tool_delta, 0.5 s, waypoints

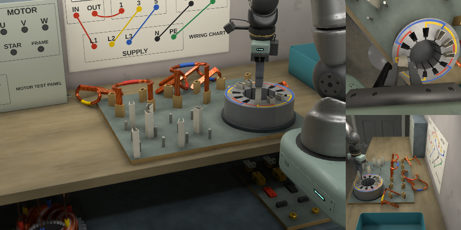R 226 578 1464, 0 100 0, 19 0 98, 22. Base. Camera 1532, -1 42 91, 100 2 0

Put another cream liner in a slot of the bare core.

R500500494500500500515
